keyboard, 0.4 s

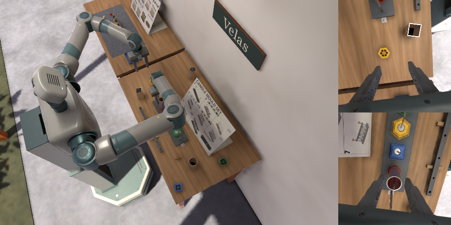R -131 1353 778, 0 100 0, -90 0 -44, 52. L -264 1271 995, 0 100 0, -90 0 -44, 68. Base. Camera 2335, -5 89 45, 100 6 0

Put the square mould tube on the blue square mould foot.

R> d33 r4 s71 e3 z26 L> a12 f27 s41 e5 x1
